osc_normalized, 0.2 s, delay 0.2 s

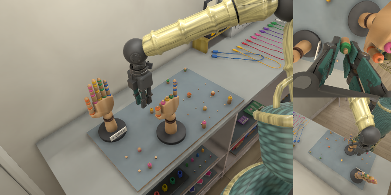R 639 6 230, 0 0 -100, -98 -18 0, 18. Camera 26 308 892, 64 -33 -69, -54 -83 -11

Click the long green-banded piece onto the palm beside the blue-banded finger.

[-0.145, -0.163, 0.117, 0.002, -0.011, -0.037, 1.00]
